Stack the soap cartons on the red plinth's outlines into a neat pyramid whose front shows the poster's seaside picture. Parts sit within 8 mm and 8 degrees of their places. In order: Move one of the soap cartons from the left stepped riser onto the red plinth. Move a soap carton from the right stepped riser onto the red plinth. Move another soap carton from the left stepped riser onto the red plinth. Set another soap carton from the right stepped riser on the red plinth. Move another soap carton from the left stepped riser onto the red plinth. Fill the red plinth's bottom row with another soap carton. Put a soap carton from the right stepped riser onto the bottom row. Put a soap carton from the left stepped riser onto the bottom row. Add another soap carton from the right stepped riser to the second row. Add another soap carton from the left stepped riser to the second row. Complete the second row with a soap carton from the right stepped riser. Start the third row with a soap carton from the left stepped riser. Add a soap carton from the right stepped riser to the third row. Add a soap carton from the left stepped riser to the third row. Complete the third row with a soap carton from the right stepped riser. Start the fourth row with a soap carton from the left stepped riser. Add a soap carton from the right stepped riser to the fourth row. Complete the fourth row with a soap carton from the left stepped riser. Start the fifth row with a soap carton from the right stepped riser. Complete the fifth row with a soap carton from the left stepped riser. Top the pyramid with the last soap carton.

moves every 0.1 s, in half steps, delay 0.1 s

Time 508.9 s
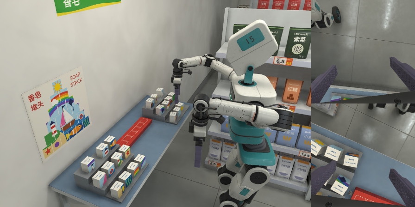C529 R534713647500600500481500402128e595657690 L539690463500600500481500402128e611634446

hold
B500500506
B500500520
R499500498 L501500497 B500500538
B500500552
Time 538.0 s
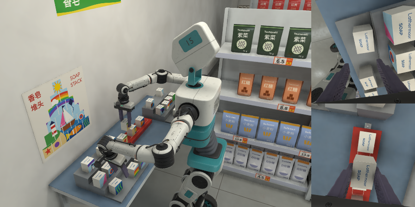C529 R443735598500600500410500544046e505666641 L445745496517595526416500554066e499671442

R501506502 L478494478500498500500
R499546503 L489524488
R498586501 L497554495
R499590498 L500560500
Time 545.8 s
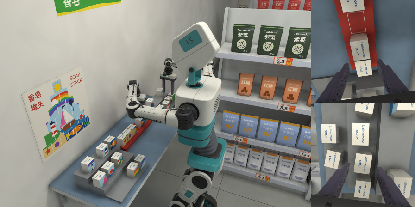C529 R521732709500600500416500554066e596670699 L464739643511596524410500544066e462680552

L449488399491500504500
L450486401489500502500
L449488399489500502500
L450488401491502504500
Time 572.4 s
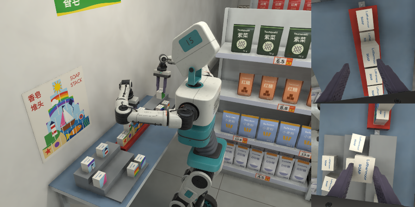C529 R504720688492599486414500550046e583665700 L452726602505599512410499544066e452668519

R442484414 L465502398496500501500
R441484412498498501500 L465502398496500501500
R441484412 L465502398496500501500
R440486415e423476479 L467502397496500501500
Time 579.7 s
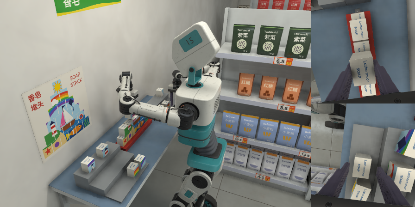C529 R536746678499600499410500544066e610674695 L450719611500600499410500544046e456663538

hold
hold
hold
hold
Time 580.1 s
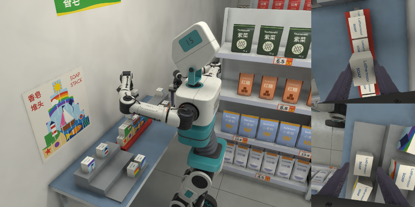C529 R537746679500600500410500544066e611674695 L450719612500600500410500544046e456663538

R498532501 L500516500
R498560501 L500532500
R500562500 L498532501
R500546500 L500524500
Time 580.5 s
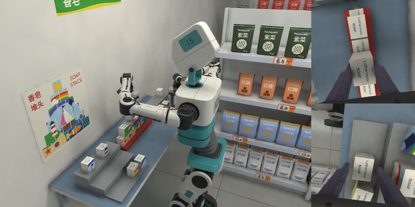C529 R537755679500600500410500544066e609674695 L450724612500600500410500544046e456665538

R500530500 L500516500
R500516500 L499508498
R500508500 L500504500
R500502500 L502500499
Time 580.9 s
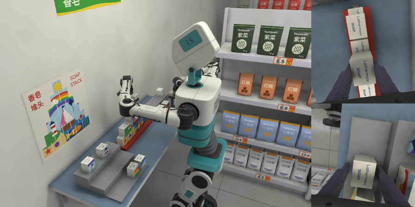C529 R537761679500600500410500544066e608675696 L449727612500600500410500544046e455667538

hold
R500498500502500499474 L500502500500500500520
hold
R500500500500500500500
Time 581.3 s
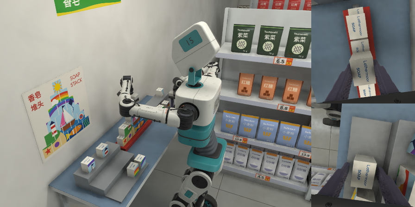C529 R537761679500600500410500544066e608675696 L450727612500600500410500544046e455668538

hold
hold
hold
R500496500 L500496500
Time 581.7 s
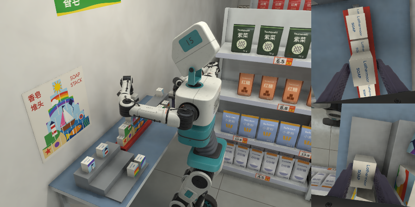C529 R537761679500600500410500544046e608675696 L450727612500600500410500544066e455668538

R498474501500500500493 L500476500
R494450499500500500504 L501454497
R482430488 L493444483e500466493
R466418482 L483446468e496468476
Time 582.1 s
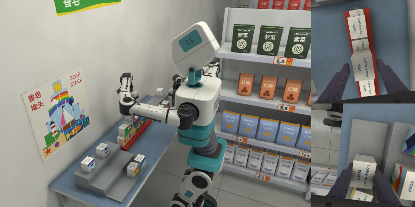C529 R536753679500600500410500544046e609674695 L450720612500600500410500544066e456665538

R451418473 L470468445e489484455
R440424468e424470520 L460494426e484500429
R433430465e415458516 L455510415
R431436465e414462512 L457516414
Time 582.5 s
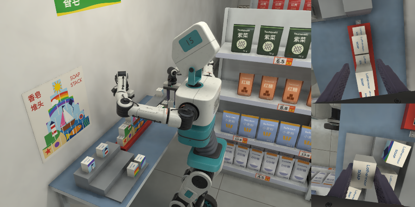C529 R525736672500600500410500544046e597670699 L442715599500600501410499544066e454661527

R424450462e407464505 L457518414
R418464456 L457518414
R411470454 L457518414
R411474454 L455516415
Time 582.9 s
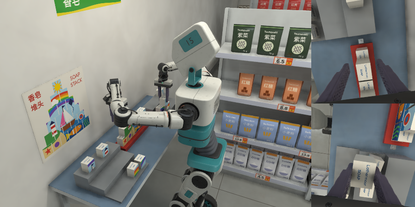C529 R507725663501600500410501544046e575662700 L433719579500600501410500544066e452665509

R411478454 L455516415
R411478454 L458516415e512504439
R409482455 L458516415
R409486455e414480454 L456516416
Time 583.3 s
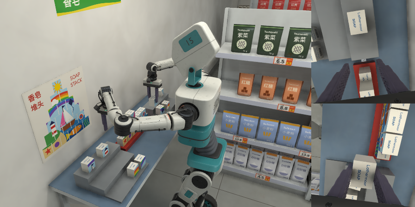C529 R487720653501600500410501544046e553656694 L423722560500600500410500544066e454667494

R408492453 L456518416
R412496455 L459516421
R431498465 L469512439
R451498477 L481508460
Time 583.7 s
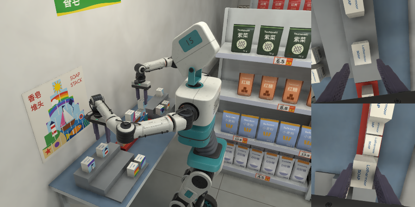C529 R468719642501600500410501544046e534654682 L414726542500600501410500544066e458669483

R476500490 L491502482
R493500497
hold
hold
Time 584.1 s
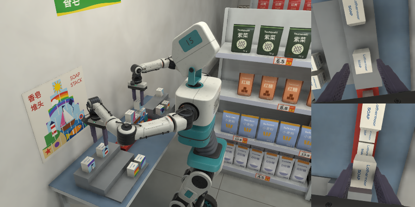C529 R464719640500600500410500544046e528654678 L412727539500600500410500544066e459670481

R498516501 L503530501
R498532501 L504560502
R500534500 L502564503
R501524502 L501548502
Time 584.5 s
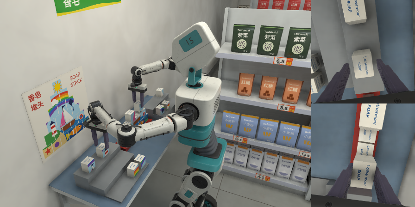C529 R463723640500600500410500544046e528656678 L413735539500600500410500544066e459673480

R500514500 L501530502
R500508500 L500516500
L500506500
L500502500
